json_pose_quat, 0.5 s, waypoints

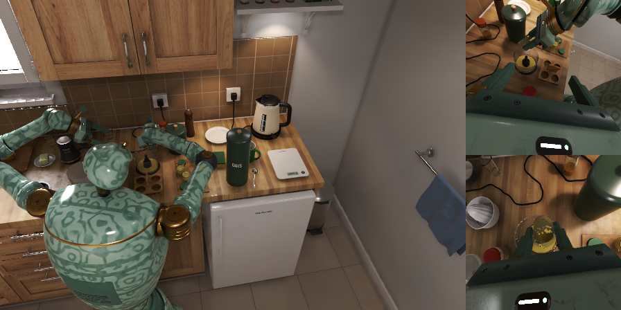R 597 59 143, 52 34 -79, 55 -84 0, 40. L 455 192 279, 33 -71 -62, -89 -45 5, 110. Base. Camera -591 -523 1215, 74 10 -67, 16 -99 2
{"right": {"position": [0.597, 0.059, 0.143], "rotation": [0.093, -0.906, -0.269, -0.314], "gripper": 0.040}, "left": {"position": [0.455, 0.192, 0.279], "rotation": [0.245, 0.774, -0.461, 0.358], "gripper": 0.110}, "base": [0.000, 0.000, 0.000]}

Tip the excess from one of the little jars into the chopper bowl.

{"right": {"position": [0.603, 0.072, 0.138], "rotation": [0.101, -0.900, -0.263, -0.332], "gripper": 0.030}}
